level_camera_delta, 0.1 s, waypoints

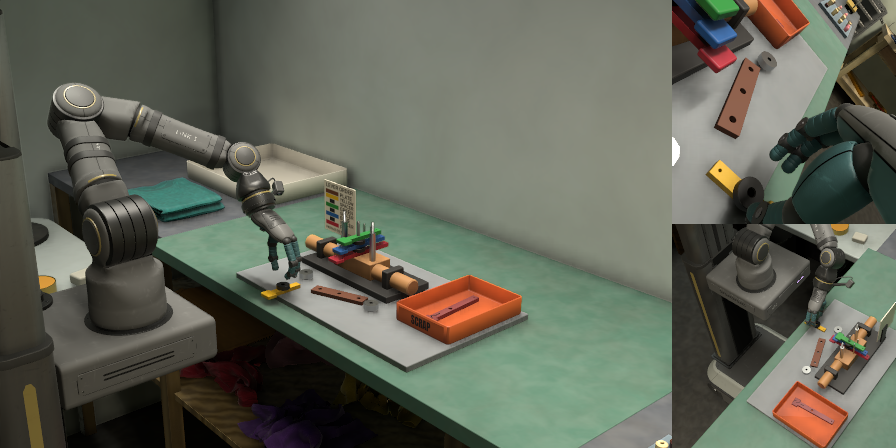R -107 651 1535, 0 100 0, 63 0 -78, 36, tips 13 15 104, 20 64 106, 5 64 105. Base. Camera 711, 0 34 94, 100 1 0

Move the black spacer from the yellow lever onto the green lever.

R500520500500500500499t500500500i500500500m500500500 B501500500
